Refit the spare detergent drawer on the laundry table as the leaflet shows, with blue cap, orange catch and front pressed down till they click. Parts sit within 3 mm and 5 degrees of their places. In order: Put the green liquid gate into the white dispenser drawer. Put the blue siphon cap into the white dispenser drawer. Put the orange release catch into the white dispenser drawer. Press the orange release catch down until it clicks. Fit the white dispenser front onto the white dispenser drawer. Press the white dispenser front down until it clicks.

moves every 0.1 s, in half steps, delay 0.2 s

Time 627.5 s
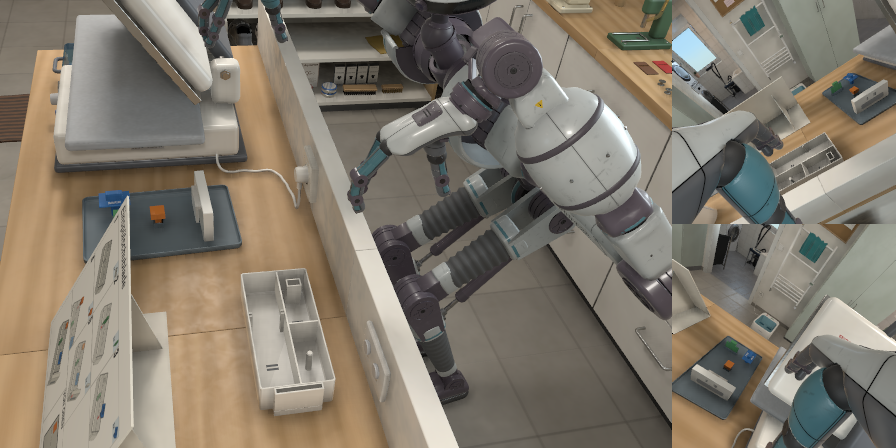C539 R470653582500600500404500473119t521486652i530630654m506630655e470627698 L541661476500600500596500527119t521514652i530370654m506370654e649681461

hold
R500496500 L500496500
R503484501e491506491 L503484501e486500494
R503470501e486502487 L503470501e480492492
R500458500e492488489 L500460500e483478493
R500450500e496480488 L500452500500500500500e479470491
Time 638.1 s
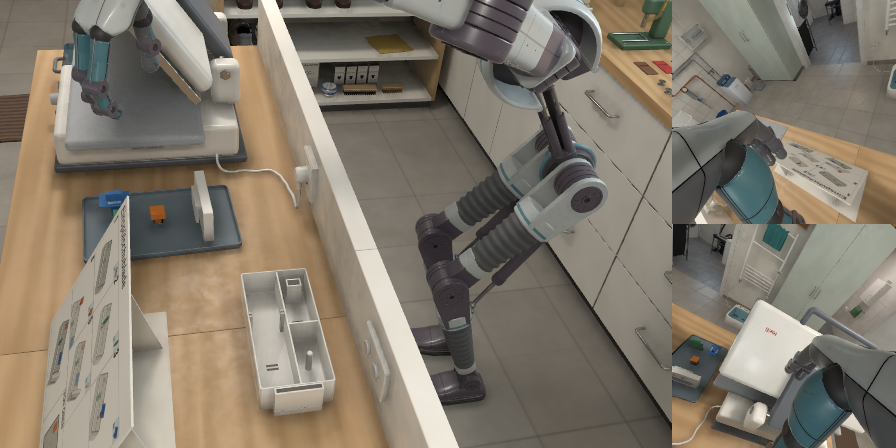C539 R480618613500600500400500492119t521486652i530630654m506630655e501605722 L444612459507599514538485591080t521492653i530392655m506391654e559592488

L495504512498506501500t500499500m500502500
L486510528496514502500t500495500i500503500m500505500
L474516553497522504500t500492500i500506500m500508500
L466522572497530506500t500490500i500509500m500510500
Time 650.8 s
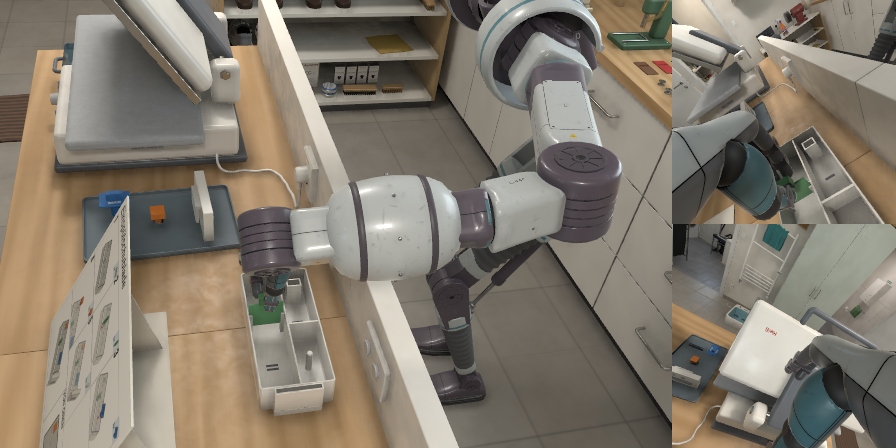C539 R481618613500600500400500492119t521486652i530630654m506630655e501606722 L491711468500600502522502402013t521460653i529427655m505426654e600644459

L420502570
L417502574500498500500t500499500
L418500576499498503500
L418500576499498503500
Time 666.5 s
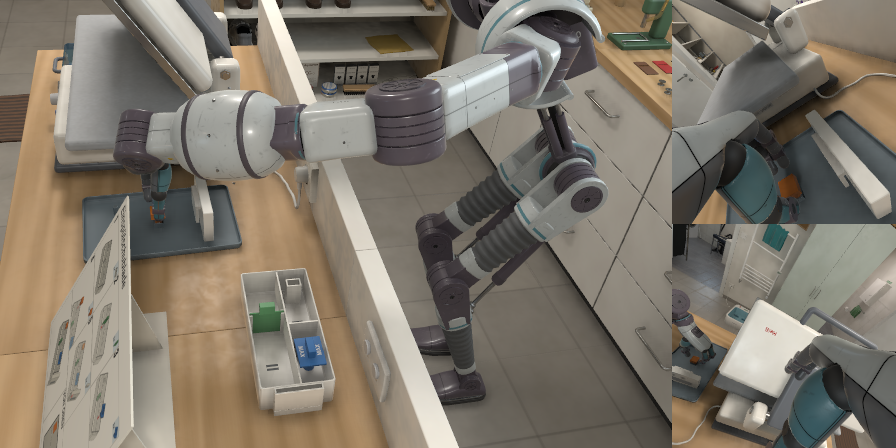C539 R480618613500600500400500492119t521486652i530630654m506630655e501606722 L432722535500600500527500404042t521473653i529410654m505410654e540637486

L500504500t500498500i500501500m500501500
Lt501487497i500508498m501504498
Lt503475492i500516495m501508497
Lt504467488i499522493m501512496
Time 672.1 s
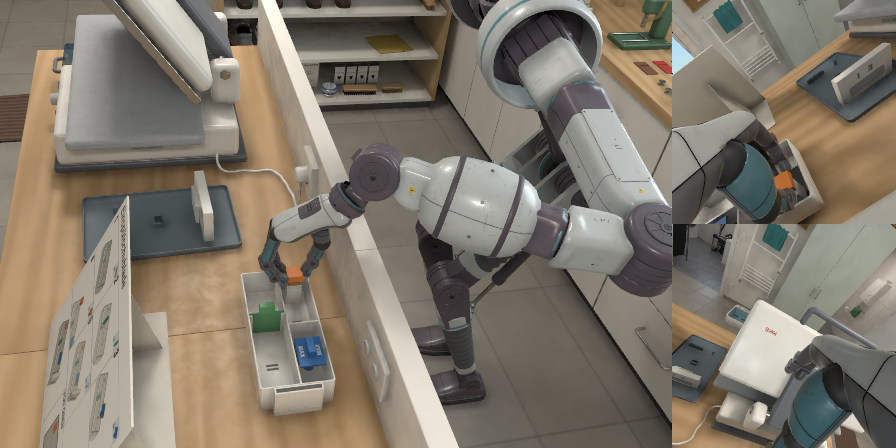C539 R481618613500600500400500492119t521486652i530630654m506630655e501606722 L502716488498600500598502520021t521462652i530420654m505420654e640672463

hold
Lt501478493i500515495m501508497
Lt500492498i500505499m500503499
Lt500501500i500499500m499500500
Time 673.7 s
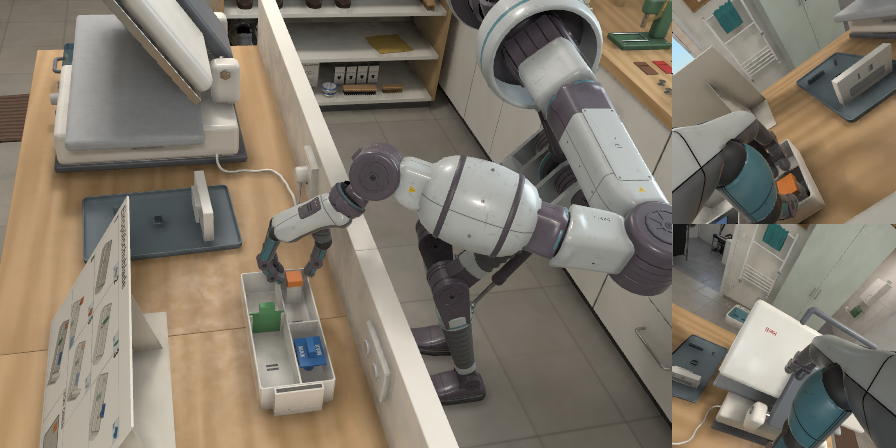C539 R481618613500600500400500492119t521486652i530630654m506630655e501606722 L502714488498600500598502519033t521469653i530415654m506415654e640671463

L465494485501500497500
L470504486
L485512492
L496516497500500500500
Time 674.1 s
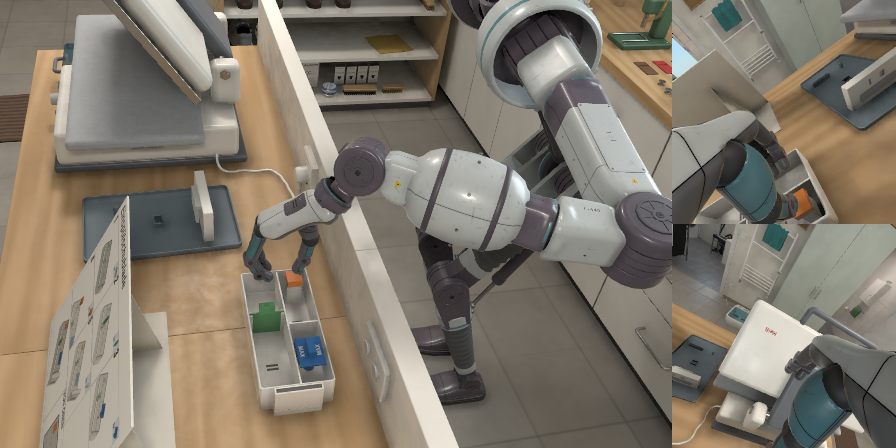C539 R480618613500600500400500492119t521486652i530630654m506630655e501606722 L495712485500600500598500519033t521469653i530415654m506415654e634666461

L502518499
L500516500
L500520500t501501500
L500520500
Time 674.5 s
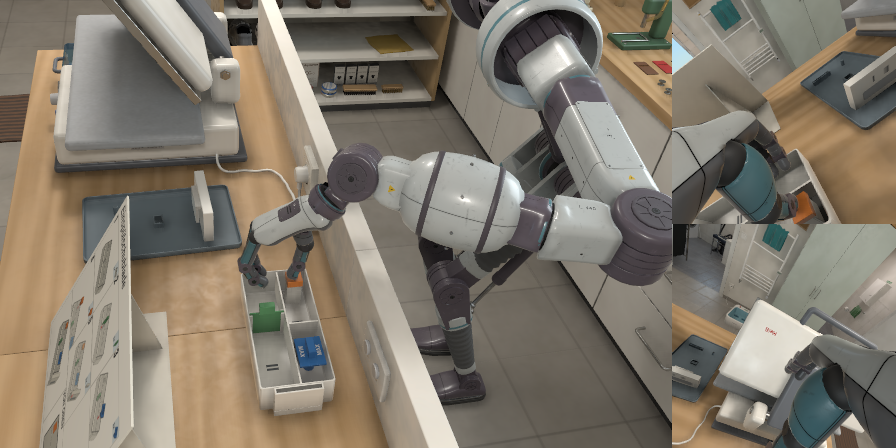C539 R481618613500600500400500492119t521486652i530630654m506630655e501606722 L494714484500600500598500519033t521469653i530415654m506415654e632664461

L501520497
L501520497
Lt503501501
hold
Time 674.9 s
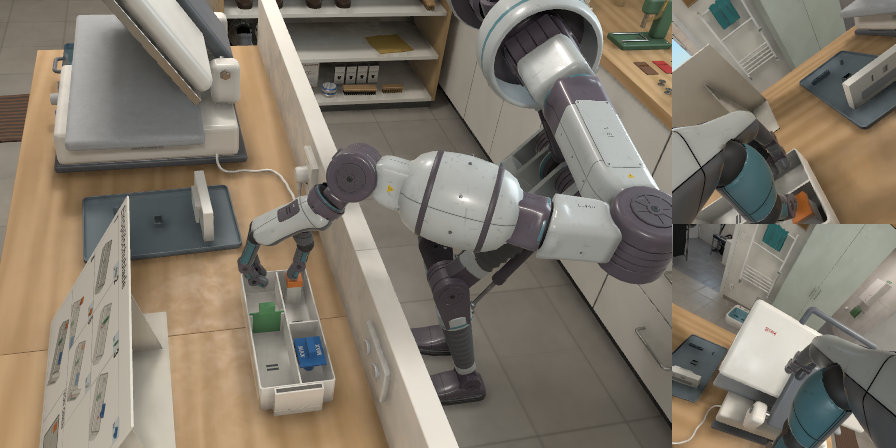C539 R481618614500600500400500492119t521486652i530630654m506630655e501606722 L494715484501600500598499519033t520469652i530415654m506415654e631663460

L501518497
L501510497t503502501
L499498498t504505501i500497500m500497500
L497476504t504509501i500494500m500494500
L491458514t502508500
L476464536t498503500
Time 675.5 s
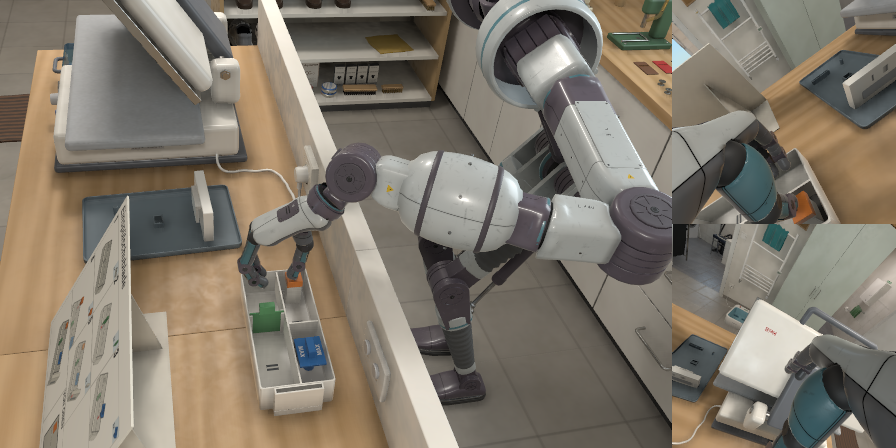C539 R481618613500600500400500492119t521486652i530630654m506630655e501606722 L494714484501600500598499519035t522470653i530414654m506415654e631663460

L460480557498498501500t498499499
L447492574t498498500
L438500583500496500500
L435502587e392396506
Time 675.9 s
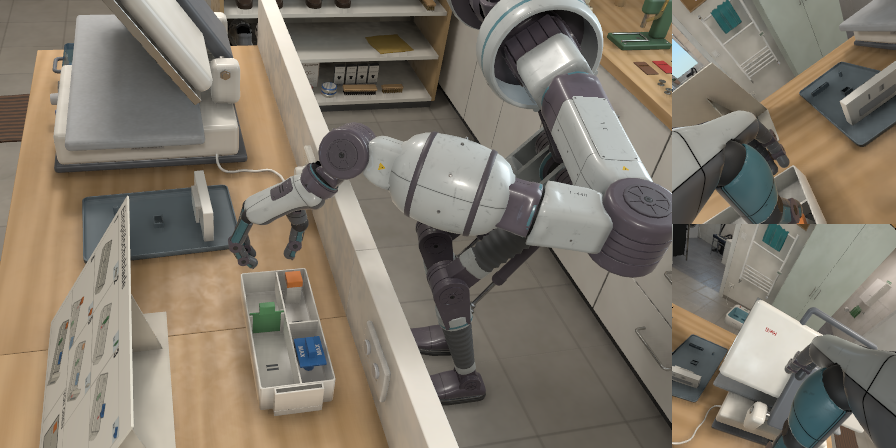C539 R481617613500600500400500492119t521486652i530630654m506630655e501606722 L489708491500600500598500520046t522476653i530409654m506409654e624656459

L436500589500498500500e386410516
L436500589501496502500e386420525
L436502589e386426533
L437502586499496503500e387434542
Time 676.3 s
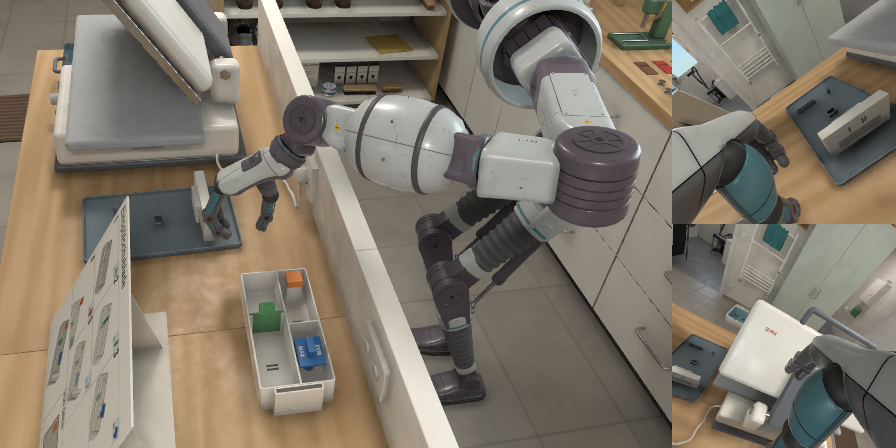C539 R480618613501600500400501492119t521486652i530630654m506630655e501606722 L476708510501600500597499522045t522475653i530409654m506409654e601634460

L438502588e388444549
L441500584500498500500e398460547
L444500578501498502500e408468549
L459502558501498502500e434480538
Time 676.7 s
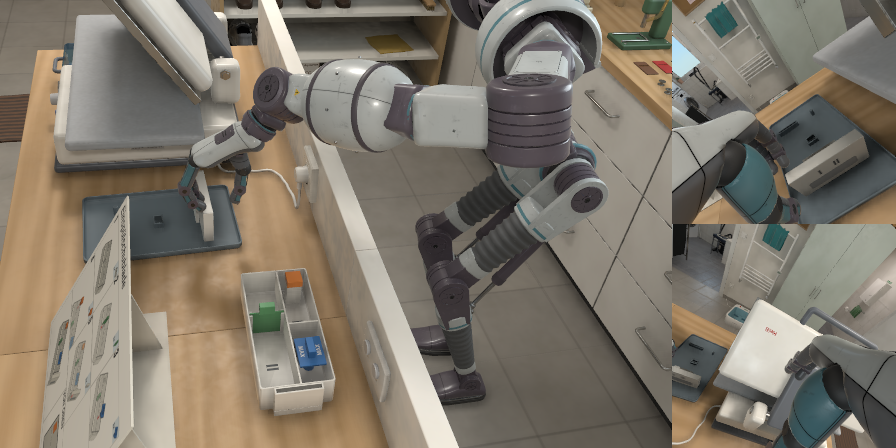C539 R480618613501600500400501492119t521486652i530630654m506630655e501606722 L462709529500600500597500525045t522475653i530409654m506409654e576619469

L474500536
L491500516
hold
hold
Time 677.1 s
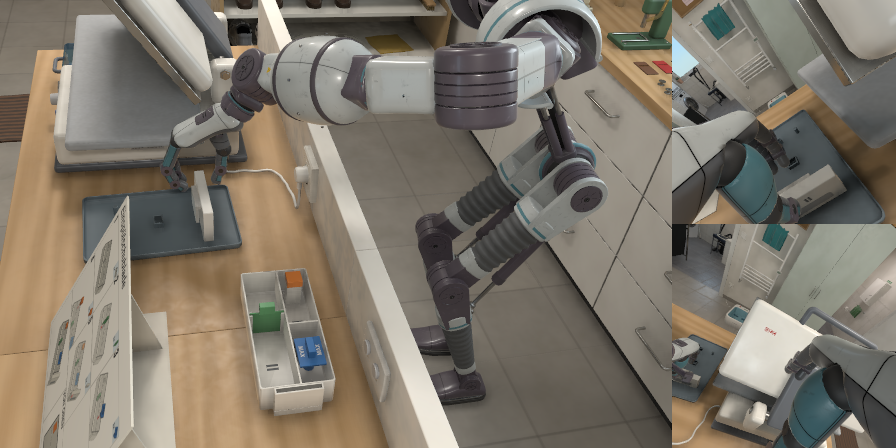C539 R480618613501600500400501492119t521486652i530630654m506630655e501606722 L452709542500600500596500527045t522475653i530409654m506409654e560614477

hold
L500508500
L500520500
L502532499
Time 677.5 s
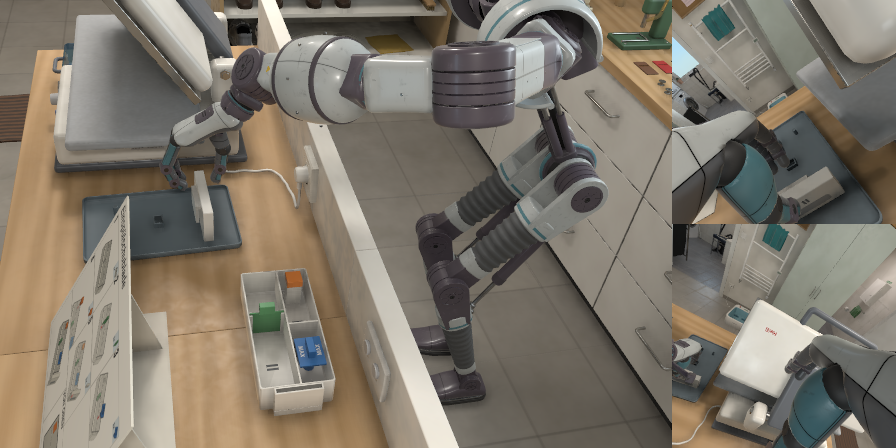C539 R481618613500600500400500492119t521486652i530630654m506630655e501606722 L452709543500600500596500526045t522475653i530409654m506409654e560614477

L502536499502500499500t500498500m500501500
L504532498t500495500i500504500m500505500
L502524499t500491500i500508500m500508500
L500512500t500494500i500510500m500510500
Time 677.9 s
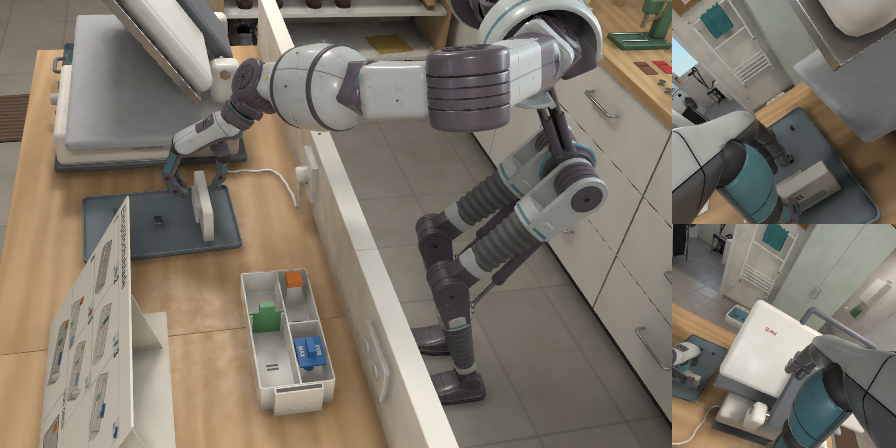C539 R481618613500600500400500492119t521486652i530630654m506630655e501606722 L452715543500600500596500526045t522474653i530409654m506409654e558616478

Lt500496500i500504500m500505500
Lt500496500i500504500m500504500
Lt500495499
Lt501482495i500511497m500506498
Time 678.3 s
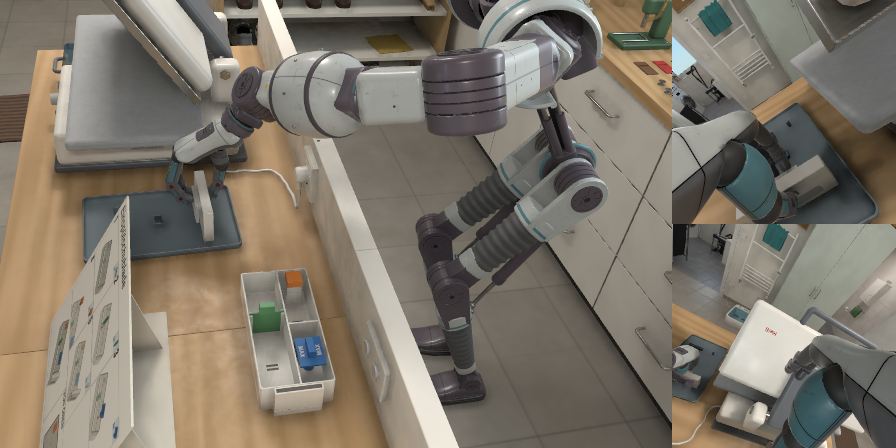C539 R481618613500600500400500492119t521486652i530630654m506630655e501606722 L452718543500600501596499526028t522467654i530418654m506419655e557617478

Lt503469489i500519494m500511496
Lt503469488i500520493m500512495
Lt503470489i499521493m500513495
Lt502471490i499520493
